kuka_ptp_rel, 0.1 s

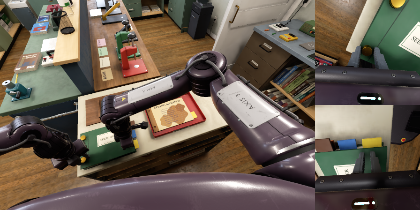R joints 86 -10 -113 86 -68 -2 83, 347 109 46, 0 0 -100, -97 -23 0, 13. L joints 70 84 -101 129 -67 -20 -12, 287 315 52, 0 0 -100, 60 -80 0, 30. Torso joints 825. Base. Head -6 55. Camera 126 -4 665, 57 -6 -82, -10 -100 0

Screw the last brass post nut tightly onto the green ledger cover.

L: PTP_REL {A1 -0.86, A2 0.07, A3 0.80, A4 -0.01, A5 0.10, A6 -0.10, A7 12.74}
